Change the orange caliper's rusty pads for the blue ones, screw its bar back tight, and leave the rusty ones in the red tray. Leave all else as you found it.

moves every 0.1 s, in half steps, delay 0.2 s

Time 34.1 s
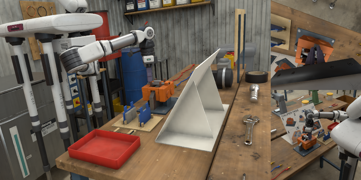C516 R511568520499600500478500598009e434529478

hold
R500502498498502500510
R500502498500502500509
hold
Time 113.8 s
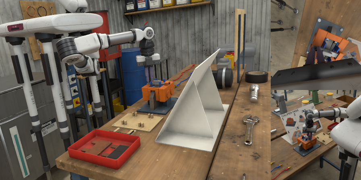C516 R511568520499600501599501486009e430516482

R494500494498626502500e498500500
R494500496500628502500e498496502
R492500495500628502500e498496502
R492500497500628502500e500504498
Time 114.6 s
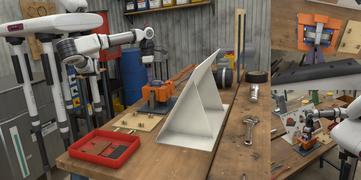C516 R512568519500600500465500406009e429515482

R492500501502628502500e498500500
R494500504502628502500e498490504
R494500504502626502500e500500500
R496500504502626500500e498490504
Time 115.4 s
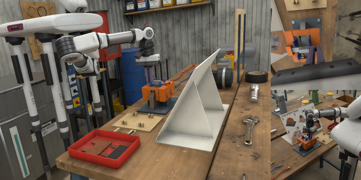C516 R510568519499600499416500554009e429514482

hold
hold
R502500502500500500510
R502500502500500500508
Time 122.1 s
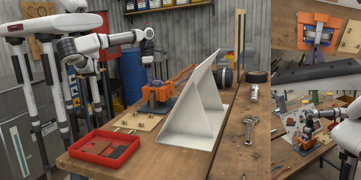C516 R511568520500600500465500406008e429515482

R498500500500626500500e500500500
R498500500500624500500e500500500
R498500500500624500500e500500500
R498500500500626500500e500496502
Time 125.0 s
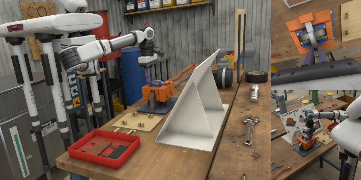C516 R511568520499600500469499405016e432525479

R500500500500374500500e500506498
R500500500500374500500e500500500
R500500500500374500500e502502500
R500500500500376502500e500498500
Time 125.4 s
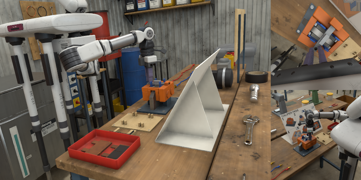C516 R511568520499600500555500417016e432525478

R500500500500376502500e498492502
R500500500500374500500e500500500
R500500500502374500500e498500500
R500500500502374500500e500508498
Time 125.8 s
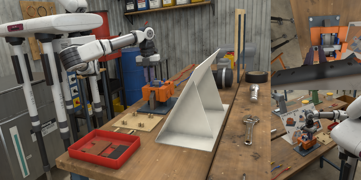C516 R511568520499600499600501490016e432524479

R500500500500376502500e500500500
R500500500500374500500e502502500
R500500500500374500500e498492502
R500500500500374500500e502506498
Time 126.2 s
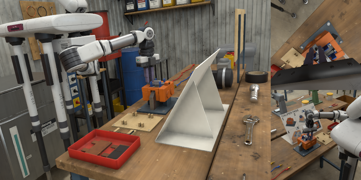C516 R511568520499600500570501571016e432525479

R500500500500376500500
R500500500500376500500
R500500500500406502500
R500500500500452502500
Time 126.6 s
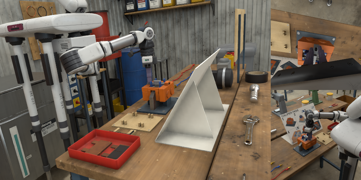C516 R511568520500600500489500599016e434530477

hold
hold
R500500500498502500484
hold
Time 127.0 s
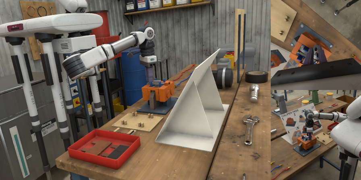C516 R511568520499600500468500595016e435532477

hold
hold
hold
hold
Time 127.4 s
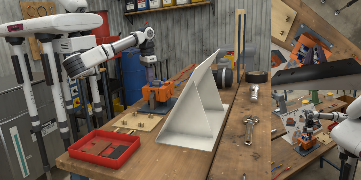C516 R511568520499600499468500595009e435532477

hold
R500500500500530500500e490484501
R500500500500578498500
R500500500500614498500
R500500500500624498500
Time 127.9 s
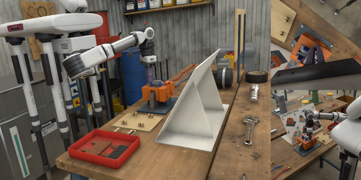C516 R511568520499600499482500598009e434529478

R500500500500626500500e483446515
R500500498500626500500
R500500498500626500500e487456515
R500500498500626500500e493478508
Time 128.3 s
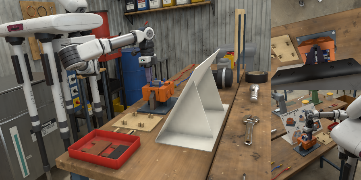C516 R511568520499600500565501576009e430518480

R500500498498626500500e498498500
R498500498498626500500e498496502
R498500498498626500500e498504498
R498500498500626500500e496498500
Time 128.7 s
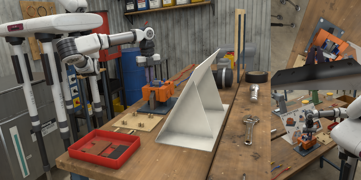C516 R511568520499600500600501497009e430516481

R498500498500624500500e498504498
R496500498498624500500e498502500
R496500498498626500500e498500500
R496500498500626500500e500502500
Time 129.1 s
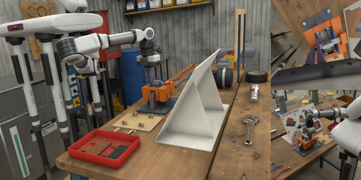C516 R511569520499600500561501421009e430516481

R496500498500626500500e498496502
R496500500500626502500e502500500
R496500500500626502500e502500500
R496500500500624502500e502502498
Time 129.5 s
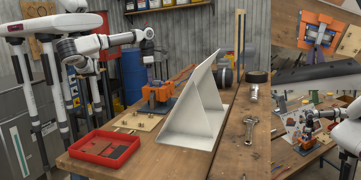C516 R511569520500600500476500403009e429516481

R496500500500626500500e500504498
R496500502500626500500e498498500
R496500502500626500500e500506498
R498500502500624500500e498492504
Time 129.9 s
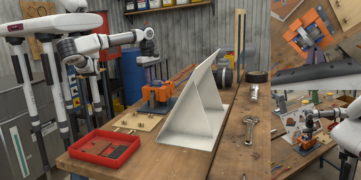C516 R511569519500600499409500459009e429516481

R498500502502624500500e498492504
R498500502502624500500e498486506
R500500502500594500500
R500500502500548500500
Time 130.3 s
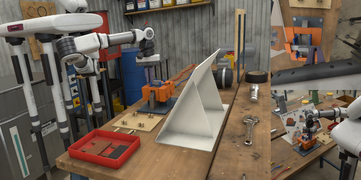C516 R511569519499600500410500544009e429514482

hold
hold
R500500502500498500510
R500500502500498500508
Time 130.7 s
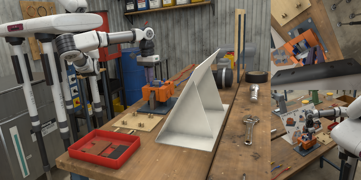C516 R511569519499600499429500571009e429512483

hold
hold
hold
R500500498500468500500e505522490
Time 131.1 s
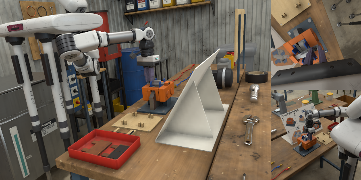C516 R511569520499600499429500571017e429512483

R500500498500420500500
R500500500502386500500
R500500500500376502500
R500500500500376502500
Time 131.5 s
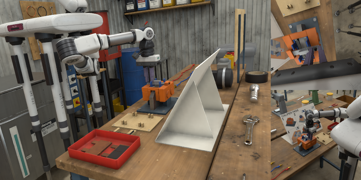C516 R511569519499600500405500531017e430519480

R500500500500374500500e510524495
R500502500500374500500e504518496
R500500500500374500500e498500500
R500500500500374500500e502508498
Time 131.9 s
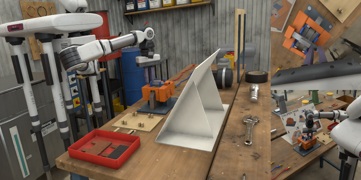C516 R511569519499600500416499445017e432525479

R500498500500374500500e498492502
R500500500500374500500
R500500500500376502500e500496500
R500502500500374502500e502494502
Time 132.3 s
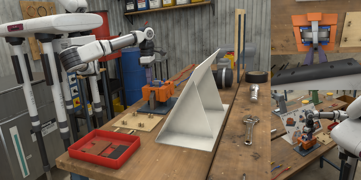C516 R511568520499600500491500400017e432525478

R500500500500374500500e494492502
R500500500500374500500e500502500
R500500500500374500500e500500500
R500500500500374500500e504504500
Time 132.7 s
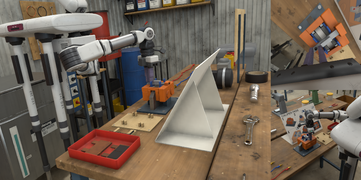C516 R511569520499600499572500430017e432525479

R500500500500374502500e502500500
R500500500500374502500e498492502
R500500500502376502500e498498500
R498500500502376500500e498502500
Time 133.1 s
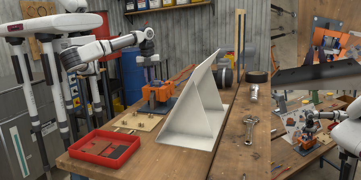C516 R511569520499600499599501513017e432524479

R500500500500374500500e500506498
R500500500500374500500e500500500
R500500500500374502500e500504498
R500500500500374502500
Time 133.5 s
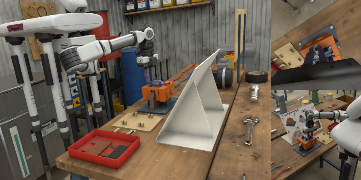C516 R511569520499600500552501585017e432525478

R500500500500374500500
R500500500500406500500
R500500500500454500500
hold
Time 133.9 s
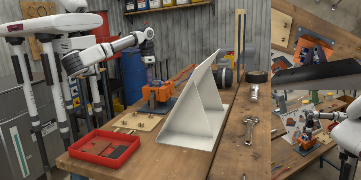C516 R511569520499600500473500596017e434532477

hold
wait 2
R500500500500500500483
hold
hold
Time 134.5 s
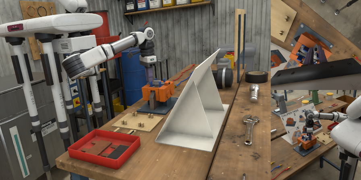C516 R511569520499600500468500595017e435532477

hold
hold
hold
R500500500500512500500
R500500500500554500500e490472505
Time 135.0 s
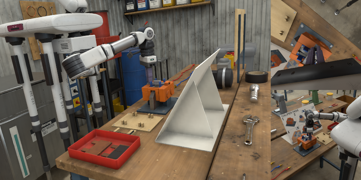C516 R511568520499600500468500595008e435532477

R500500500500598500500
R500500500500620500500
R500500500500626500500
R500500498498626500500
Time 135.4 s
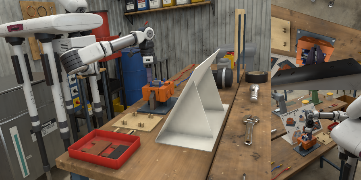C516 R511569520499600500525500597008e432525478

R500500498498626500500e485442519
R500500498498626500500e491466511
R500500498498626498500e494484506
R500500498500624498500e498502500
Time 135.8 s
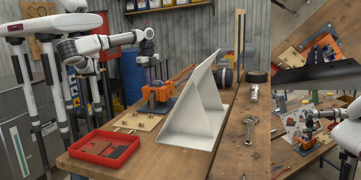C516 R511569520499600500591501541008e430516481

R498500498500624500500e498502500
R498500496500626500500e500502500
R498500498498626500500e500504498
R496500498498626500500e498494502
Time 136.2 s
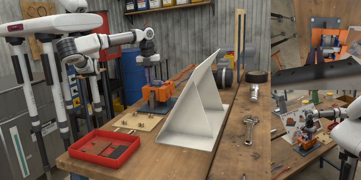C516 R511569520500600500589501455008e429516482

R496500498500626500500e500502500
R496502498500626502500e498498500
R496502498500626502500e500502498
R496502500500626502500e500504498
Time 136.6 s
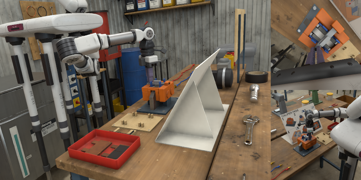C516 R511569520500600500521500402008e429516481

R496500500500626500500e498500500
R496500500500624500500e500506498
R496502500500624502500e500498500
R496502502500626502500e504500500
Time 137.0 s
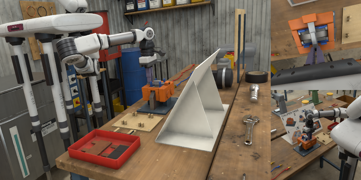C516 R511569519500600500437500423008e429516481

R496502502500626500500e500500500
R498502502500624500500e500500500
R498502502502624500500e498496502
R498502502502626500500e498496502
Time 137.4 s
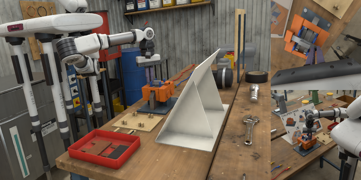C516 R511569519500600499400500501008e429515482

R500500502500614500500e496484506
R500500502500572500500
hold
hold
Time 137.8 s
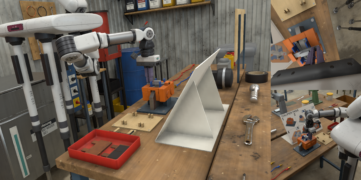C516 R511569519499600499427500569008e429512483

R500500502500500500510
R500500502500498500509
hold
hold
hold
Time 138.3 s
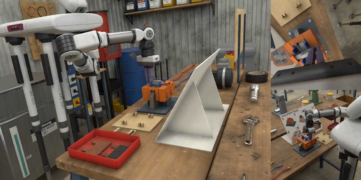C516 R511569519499600499429500570015e429512483

R500500498500470500500
R500500498500422500500
R500502500502386500500e512556479
R500502500500376500500
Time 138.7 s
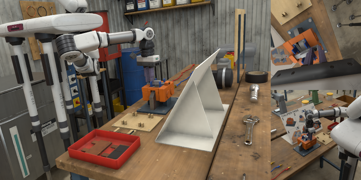C516 R511569519499600499419500559017e429515482

R500500500500374500500
R500500500500374502500e511524493
R500500500500374502500e508516497
R500500500500376500500e500500500
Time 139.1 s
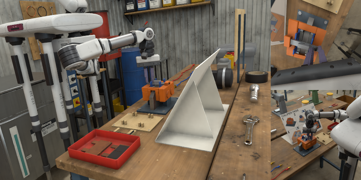C516 R511569520499600500403500475017e432525479

R500500500500376500500e500502500
R500500500500374500500e498492502
R500500502500374500500e502502500
R500500500500374500500e498494502
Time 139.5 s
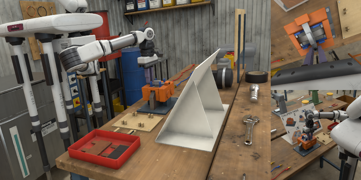C516 R511569520499600500469500405017e432525478

R500500500500374500500e502508498
R500500500500374500500e496498500
R500500500500374500500e502508498
R500500500500376502500e498496500
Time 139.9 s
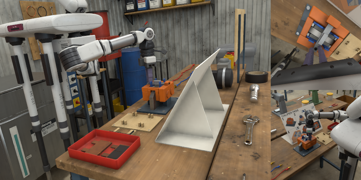C516 R511569520499600500545500411017e432525478

R500500500500376502500e504506498
R500500500500374502500e498496500
R500500500500374500500e498500500
R500500500500374500500e496492502
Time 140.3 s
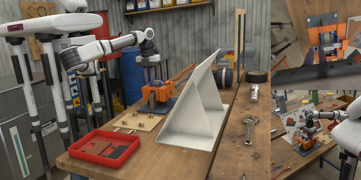C516 R511569520499600499598501479017e432526478

R500500500500374500500e500502500
R500500500500374502500e500498500
R500500500500376502500e502506498
R500500500500376502500e500498500
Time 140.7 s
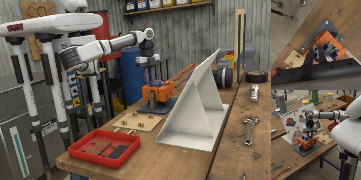C516 R511569520500600499577501563017e432525478

R500500500500374500500
R500500500500374500500e511532493
R500500500502406502500
R500500500500454502500
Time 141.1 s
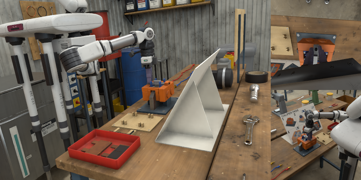C516 R511569520500600499499501600017e433529478

R500500500
hold
R500500500500500500483
hold
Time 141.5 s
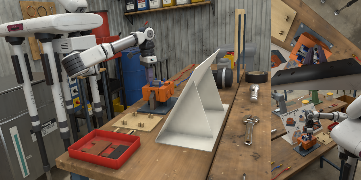C516 R511569520499600500468500595017e434531477

hold
hold
R498500500500502500500
R500500500500532500500
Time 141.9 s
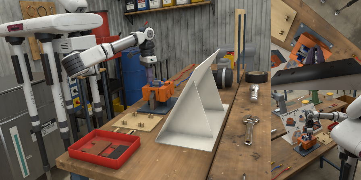C516 R511569520499600500468500595009e434531477

R500500500500578500500
R500500500500612500500
R500500500500624500500
R500500500498626500500e481446515
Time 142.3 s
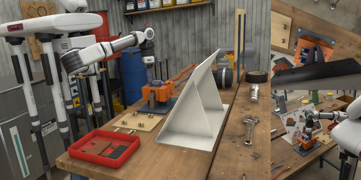C516 R511569520499600500514500599009e433526478

R500500500498626498500
R500500498498626498500e487464513
R500500498500626500500e493478508
R500500498500626500500e500498500
